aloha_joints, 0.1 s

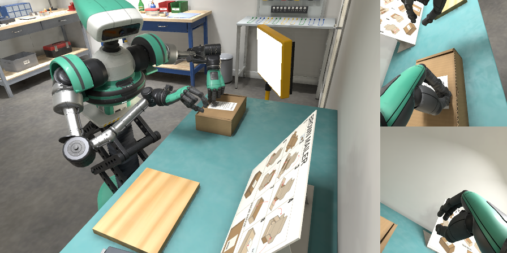R joints 58 28 -68 129 150 70 -111, 517 50 159, 82 23 -52, 50 15 86, 14, tips 15 32 124, 23 61 126, 6 61 125, -10 40 66, -21 39 60. L joints 48 71 -24 127 87 -81 -1, 424 224 84, -9 9 -99, -67 73 13, 0, tips 13 -37 123, 22 -44 123, 6 -46 123, -10 -43 56, -22 -42 51. Torso joints 192. Base. Camera 1074 -627 616, -58 62 -53, 75 66 -5
[0.831, 1.248, -0.411, 2.224, 1.522, -1.413, -0.013, 0.00, 0.013, -0.037, 0.123, 0.022, -0.044, 0.123, 0.006, -0.046, 0.123, -0.010, -0.043, 0.056, -0.022, -0.042, 0.051, 1.007, 0.491, -1.184, 2.247, 2.618, 1.226, -1.931, 0.15, 0.015, 0.032, 0.124, 0.023, 0.061, 0.126, 0.006, 0.061, 0.125, -0.010, 0.040, 0.066, -0.021, 0.039, 0.060, 0.192, 0.000, 0.000, 0.000]

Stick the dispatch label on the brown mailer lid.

[0.849, 1.242, -0.407, 2.220, 1.538, -1.435, -0.008, 0.00, 0.016, -0.045, 0.121, 0.022, -0.045, 0.123, 0.006, -0.045, 0.122, -0.010, -0.043, 0.056, -0.021, -0.042, 0.050, 1.007, 0.491, -1.184, 2.248, 2.618, 1.227, -1.931, 0.15, 0.015, 0.032, 0.124, 0.023, 0.061, 0.126, 0.006, 0.061, 0.125, -0.010, 0.040, 0.066, -0.021, 0.039, 0.060, 0.192, 0.000, 0.000, 0.000]
